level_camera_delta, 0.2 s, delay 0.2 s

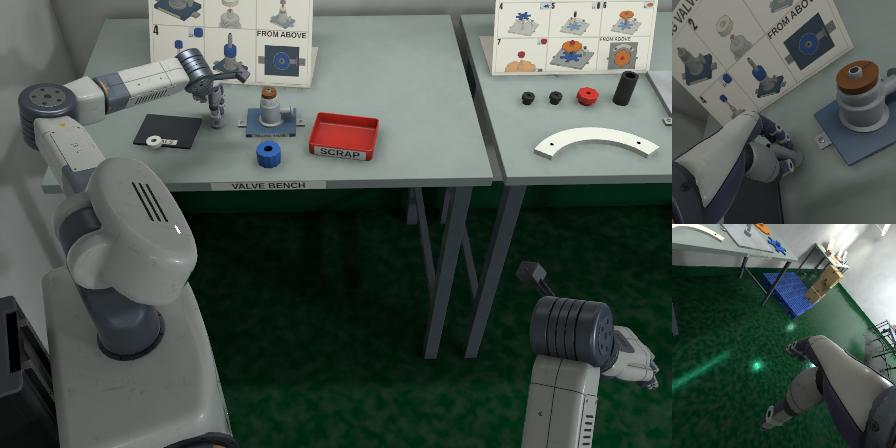R 348 809 456, 0 100 0, 93 0 36, 96, tips 15 -12 123, 21 106 124, 4 106 125, -13 107 122, -28 104 102. L -286 1009 1281, 0 100 0, 3 0 -100, 13, tips 16 -33 124, 24 -60 126, 6 -61 125, -10 -43 56, -22 -42 51. Base. Camera 1046, 0 74 67, 100 0 0

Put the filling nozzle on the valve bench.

R500500500 L500486500500503500537t500519500i500481500m500483500r500501505l501502505 B500500500
